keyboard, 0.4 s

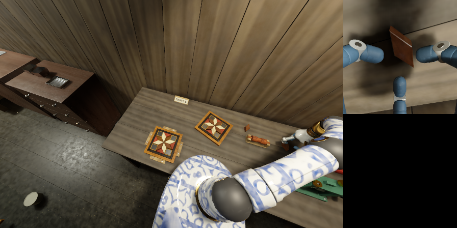R 754 737 268, 1 100 -1, -39 1 92, 44, tips 0 -30 132, 26 15 133, -26 15 133. Base. Camera 1582, 0 83 56, 100 0 0

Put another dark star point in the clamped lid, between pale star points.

> f22 w1 x1
